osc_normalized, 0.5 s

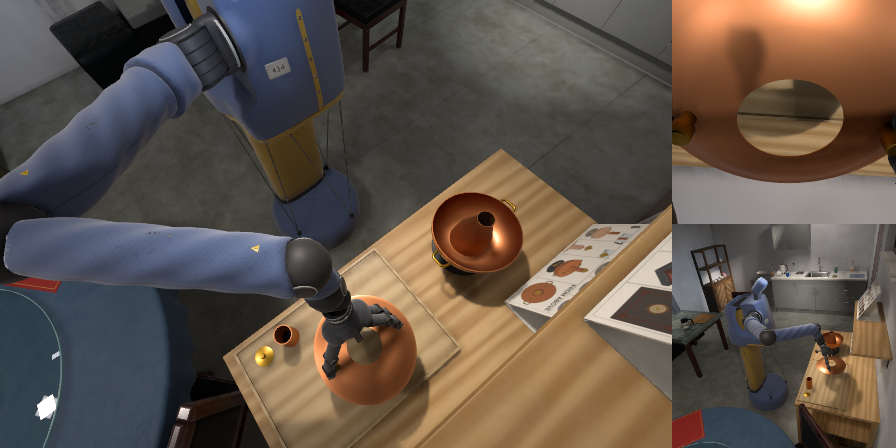R 843 -324 197, 40 0 -92, 1 100 1, 152, tips 0 -96 173, 15 96 175, -15 98 173. Base. Camera 869 -348 978, -37 20 -91, 61 79 -8

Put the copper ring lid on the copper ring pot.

[-0.059, 0.668, 0.358, -0.004, 0.020, 0.005, -1.00, 0.000, 0.000, 0.000, 0.000, 0.000, 0.000, 0.000, 0.000, 0.000, 0.000, 0.000, 0.000]
